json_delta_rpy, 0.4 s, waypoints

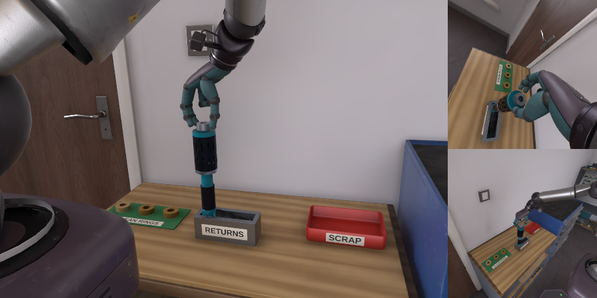R 596 11 294, -1 -1 -100, 38 93 -1, 43, tips 15 18 124, 24 75 125, 6 76 126, -10 41 66, -22 39 60. Base. Camera -117 -279 466, 90 31 -30, 31 -95 -5

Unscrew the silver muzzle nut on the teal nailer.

{"arm": {"position": {"x": -0.1, "y": 0.4, "z": -0.6}, "rotation": {"roll": 0.3, "pitch": -0.4, "yaw": -51.0}, "thumb": {"thumb_x": 0.4, "thumb_y": 0.1, "thumb_z": 0.0}, "middle": {"middle_x": -0.4, "middle_y": 0.6, "middle_z": 0.0}, "ring": {"ring_x": 0.0, "ring_y": 0.1, "ring_z": -0.7}, "little": {"little_x": 0.1, "little_y": 0.4, "little_z": -0.7}}, "base": {"forward": -0.6, "left": 0.0, "turn_left": 0.0}}
